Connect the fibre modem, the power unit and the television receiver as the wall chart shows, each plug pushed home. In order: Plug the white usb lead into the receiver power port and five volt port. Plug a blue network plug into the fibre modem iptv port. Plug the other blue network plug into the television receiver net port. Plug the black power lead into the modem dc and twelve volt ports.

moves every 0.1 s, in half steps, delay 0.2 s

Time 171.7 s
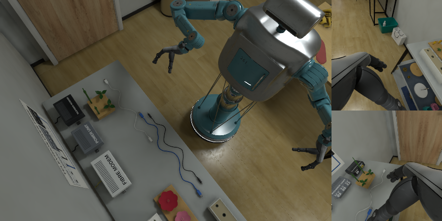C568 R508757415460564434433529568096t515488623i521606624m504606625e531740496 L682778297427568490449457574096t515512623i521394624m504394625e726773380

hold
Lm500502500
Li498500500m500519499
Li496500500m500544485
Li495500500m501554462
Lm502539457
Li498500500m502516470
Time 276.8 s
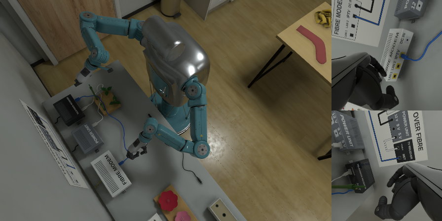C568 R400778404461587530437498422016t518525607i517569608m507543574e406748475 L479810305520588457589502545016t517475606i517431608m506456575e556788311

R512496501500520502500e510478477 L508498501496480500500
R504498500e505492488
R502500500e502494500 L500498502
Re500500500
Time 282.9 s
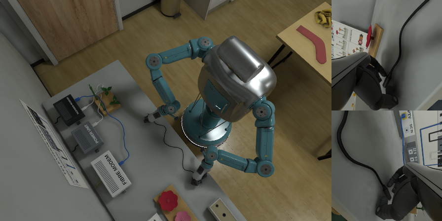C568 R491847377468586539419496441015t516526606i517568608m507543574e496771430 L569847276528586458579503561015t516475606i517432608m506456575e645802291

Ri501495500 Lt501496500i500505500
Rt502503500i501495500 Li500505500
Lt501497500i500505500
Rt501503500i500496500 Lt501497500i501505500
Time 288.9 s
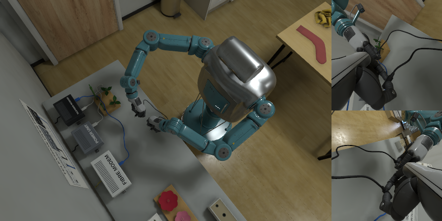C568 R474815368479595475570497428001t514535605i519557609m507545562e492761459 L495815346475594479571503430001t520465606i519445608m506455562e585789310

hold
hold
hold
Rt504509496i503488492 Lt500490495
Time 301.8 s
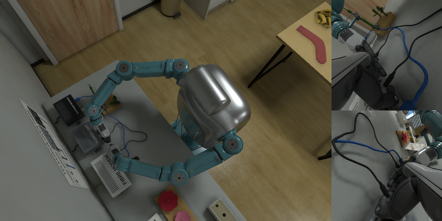C568 R423835336475594475570500429016t517525606i517569608m506544572e458774417 L441836311479597489551501414015t518474606i517431608m506457575e530793281

R523414534498504502500e507452561 L539412515496496504500m500500499
R520416544496504504500 L549416508493494507500t501500500m500502497
R513432561493508505500 L566432498489490515500m500502496
R503450575491512509500 L575452487484486521500m500500496
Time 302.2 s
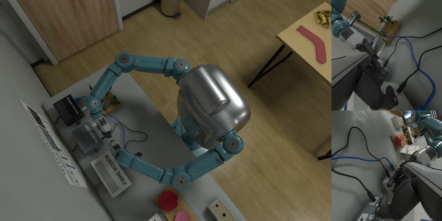C568 R426819341474593475569500428016t517525606i517569608m506544574e458764427 L446820314477597487552501415016t516475606i517431608m506456580e532788274

R500468572491514509500 L572472482486486519500
R497480558493510507500 L556482485489488515500
R497492532 L531492491493494509500
R499498512
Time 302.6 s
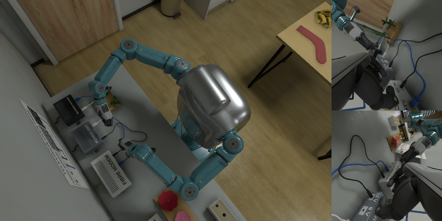C568 R428807355466590472563500423016t517525606i517569608m506544574e463760445 L460808311467591476559500419016t517475606i517431608m506457575e541787262

R500500500500500500500
R498500500
L500498500
hold
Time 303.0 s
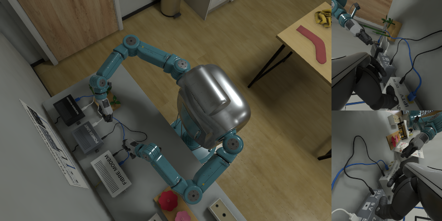C568 R427806359464589472562500421016t517525606i517569608m506544574e465760449 L464807310464589472561500421016t517475606i517431608m506457575e544788259

hold
hold
hold
hold
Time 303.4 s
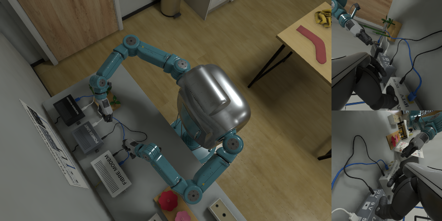C568 R427806359464589472562500421016t517525606i517569608m506544574e465761449 L464807310464589472561500421016t517475606i517431608m506457575e544788259

hold
hold
hold
hold
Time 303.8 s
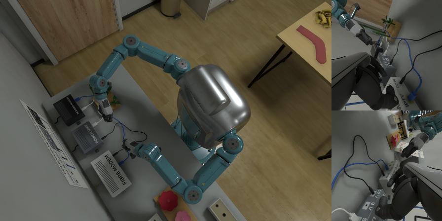C568 R427806359464589472562500421016t517525606i517569608m506544574e465761449 L464807310464589472561500421016t517475606i517431608m506457575e544788259

hold
hold
hold
hold
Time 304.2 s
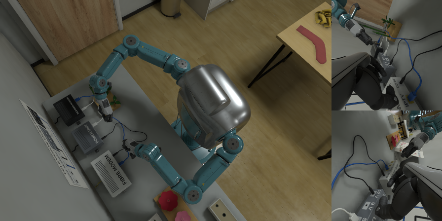C568 R427806359464589472562500421016t517525606i517569608m506544574e465761449 L464807310464589472561500421016t517475606i517431608m506457575e544788259

done
